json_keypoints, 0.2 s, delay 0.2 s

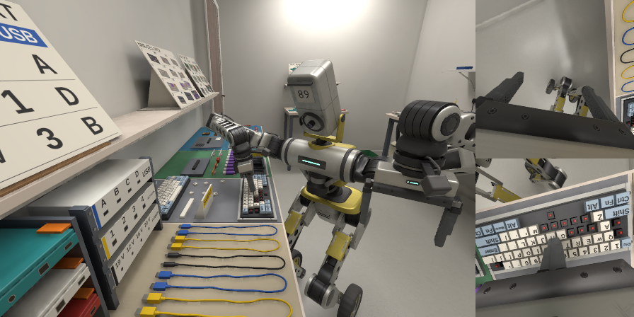R 321 -119 845, -16 17 -97, 73 68 1, 0. L 399 340 954, 0 0 -100, 19 -98 0, 110. Base. Camera 865 384 1239, -64 -68 -35, -72 69 -4
{"right": {"points": [339.9, -140.2, 961.3, 313.9, -126.1, 844.6, 328.5, -112.4, 844.7]}, "left": {"points": [399.4, 340.5, 1074.3, 411.9, 276.2, 954.5, 386.6, 403.7, 954.0]}, "base": [0.0, 0.0, 0.000]}

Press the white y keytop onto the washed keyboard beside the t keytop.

{"right": {"points": [339.6, -140.4, 955.1, 313.0, -126.2, 838.6, 327.6, -112.5, 838.6]}, "left": {"points": [400.3, 340.6, 1073.4, 412.6, 276.4, 953.6, 387.3, 403.9, 953.1]}}
